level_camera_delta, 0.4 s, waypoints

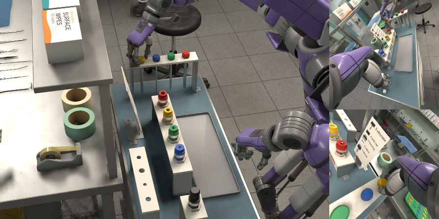R -76 1085 1454, 0 100 1, -74 0 -67, 25, tips 15 27 124, 24 66 125, 6 68 125, -10 41 67. L 237 995 887, 0 100 0, 72 0 -69, 40, tips 15 -19 125, 23 -74 125, 6 -75 126, -10 -40 66. Base. Camera 1268, 0 68 74, 100 -1 0

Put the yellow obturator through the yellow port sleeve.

R500500500500500500484t500502500i500498500m500494500r500500500 L500500500500500500501t500499500i500499501m500500500r500500500
